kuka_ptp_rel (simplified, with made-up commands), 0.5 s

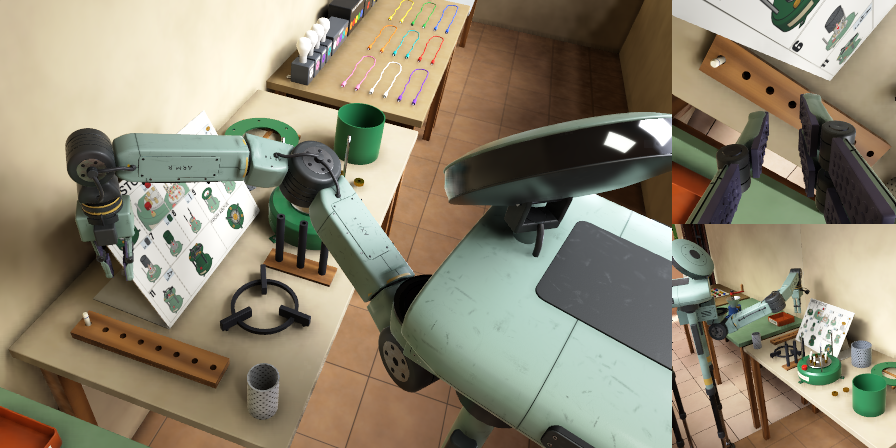R joints 22 110 -83 78 -71 101 96, 759 189 196, -1 0 -100, -61 -79 1, 22. Torso joints 618. Base. Camera 93 538 959, 39 -63 -67, -80 -60 10

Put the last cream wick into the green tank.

PTP_REL {A1 -12.84, A2 -5.66, A3 -5.90, A4 -18.12, A5 -5.92, A6 -2.68, A7 -16.93}
